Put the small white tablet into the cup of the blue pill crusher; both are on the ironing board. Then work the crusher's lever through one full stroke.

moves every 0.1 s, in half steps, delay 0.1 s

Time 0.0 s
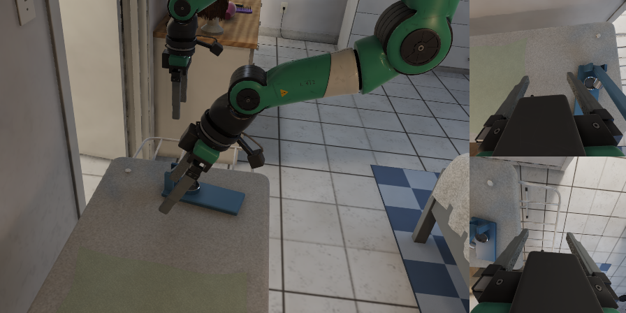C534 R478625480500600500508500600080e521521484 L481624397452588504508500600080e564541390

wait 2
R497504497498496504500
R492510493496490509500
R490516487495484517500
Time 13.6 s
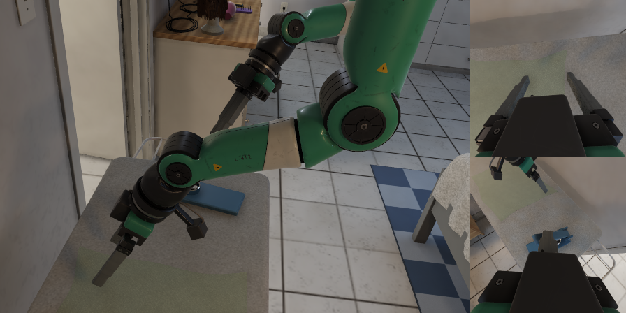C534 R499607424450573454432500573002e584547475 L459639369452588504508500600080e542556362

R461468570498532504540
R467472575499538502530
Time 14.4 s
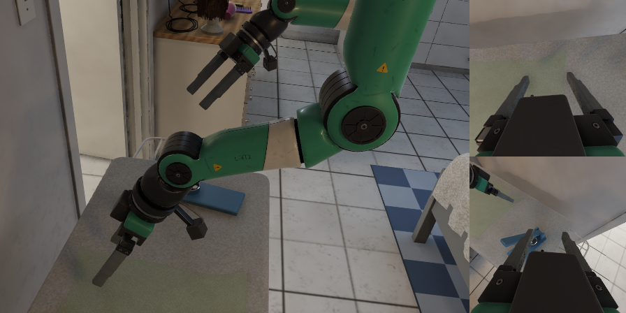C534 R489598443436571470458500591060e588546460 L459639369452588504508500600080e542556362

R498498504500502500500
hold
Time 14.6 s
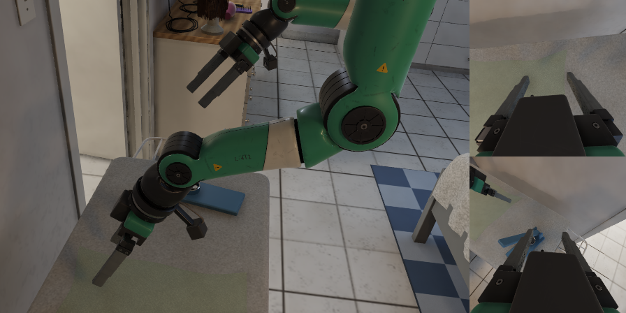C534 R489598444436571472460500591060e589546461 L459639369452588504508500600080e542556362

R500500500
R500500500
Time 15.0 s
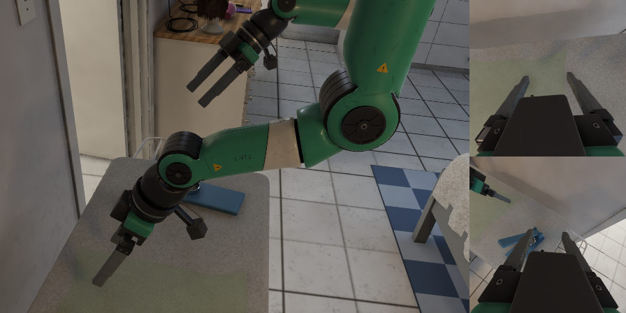C534 R488598444435571472460500592060e589546460 L459639369452588504508500600080e542556362

hold
hold
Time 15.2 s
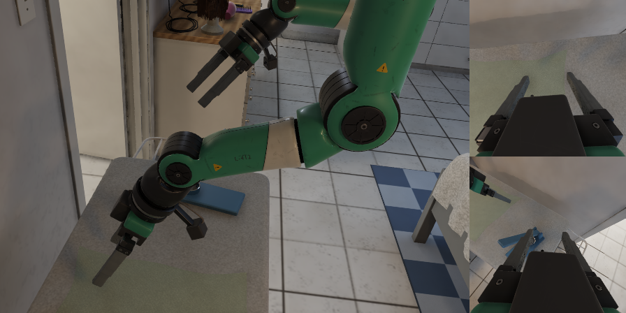C534 R488598444435571472460500592060e589546460 L459639369452588504508500600080e542556362

hold
hold
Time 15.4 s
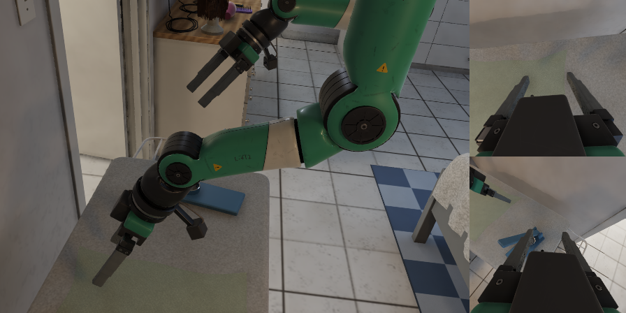C534 R489598444435571472460500592060e589546460 L459639369452588504508500600080e542556362

hold
hold
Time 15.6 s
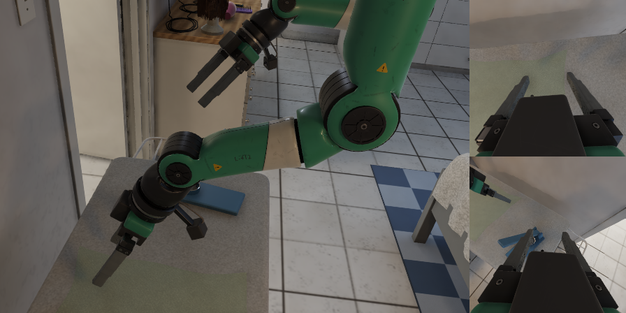C534 R489598444435571472460500592060e589546460 L459639369452588504508500600080e542556362

done
